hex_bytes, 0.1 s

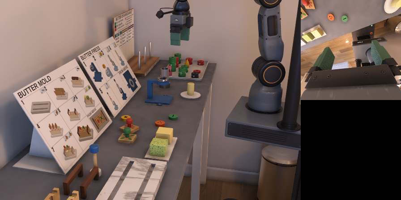R 121 324 1520, 0 100 0, 42 0 91, 94. Base. Camera 1538, 0 36 93, 100 0 0

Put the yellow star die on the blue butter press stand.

7FF7FF8008017FF800572800800800
